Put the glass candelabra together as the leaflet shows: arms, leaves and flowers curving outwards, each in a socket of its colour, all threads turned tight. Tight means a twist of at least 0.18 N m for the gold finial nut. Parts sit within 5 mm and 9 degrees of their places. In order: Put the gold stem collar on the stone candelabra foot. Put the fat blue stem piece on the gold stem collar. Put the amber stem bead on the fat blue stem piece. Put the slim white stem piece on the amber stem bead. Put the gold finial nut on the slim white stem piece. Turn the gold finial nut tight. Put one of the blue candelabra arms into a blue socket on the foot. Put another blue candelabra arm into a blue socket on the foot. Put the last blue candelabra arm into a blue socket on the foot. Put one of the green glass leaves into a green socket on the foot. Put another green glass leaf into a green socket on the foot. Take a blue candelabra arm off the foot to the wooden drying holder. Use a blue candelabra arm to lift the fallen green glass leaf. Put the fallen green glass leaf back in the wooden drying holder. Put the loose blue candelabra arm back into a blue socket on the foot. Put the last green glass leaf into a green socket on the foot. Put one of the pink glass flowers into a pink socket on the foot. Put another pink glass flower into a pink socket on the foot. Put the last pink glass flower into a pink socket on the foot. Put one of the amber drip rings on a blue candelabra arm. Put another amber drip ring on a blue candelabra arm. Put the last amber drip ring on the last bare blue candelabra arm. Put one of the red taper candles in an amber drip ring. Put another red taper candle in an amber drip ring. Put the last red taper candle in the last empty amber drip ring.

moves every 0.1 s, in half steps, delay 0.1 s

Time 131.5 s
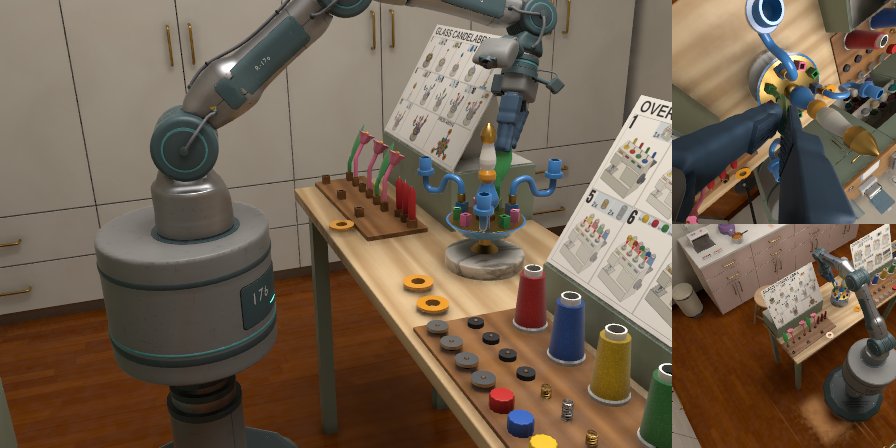C521 R576591572475589463450455426010e501512582

hold
R498496499
R498488499
R501476502
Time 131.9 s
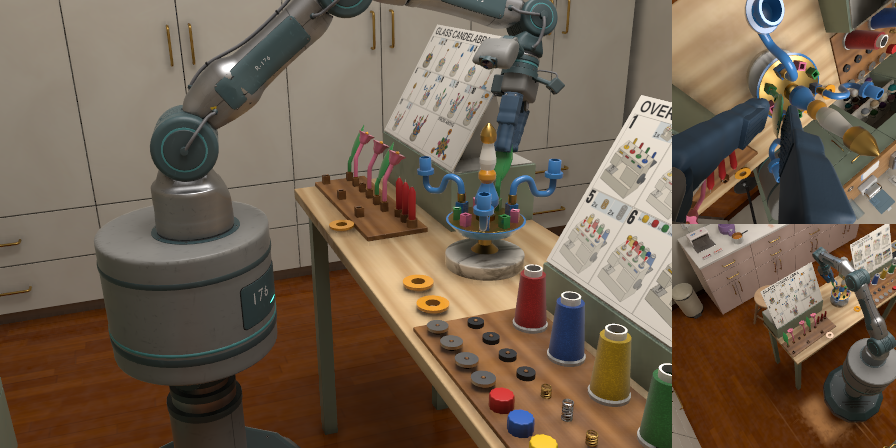C521 R576590572475589463450455426018e501512582

R506454513
R510438522
R505436524502504499500
R492450521506512498500
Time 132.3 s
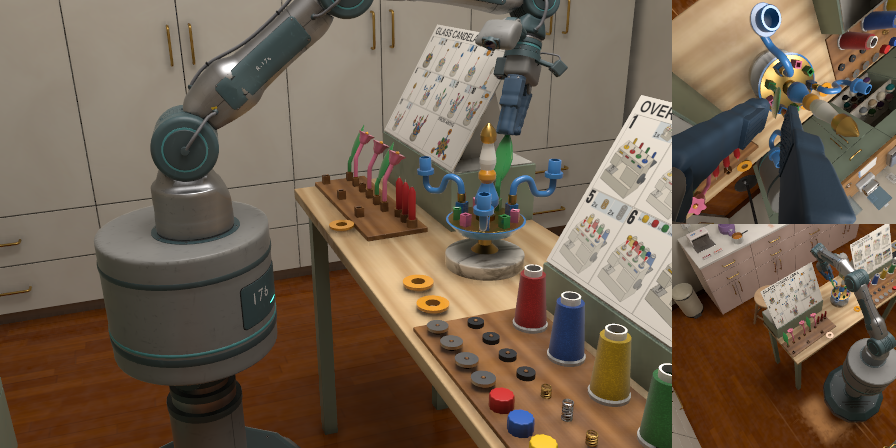C521 R578581575475589463450455426018e501513583

R457474523512526497500
R423496530515536494500
R405510552513536494500
R405514575509528493506
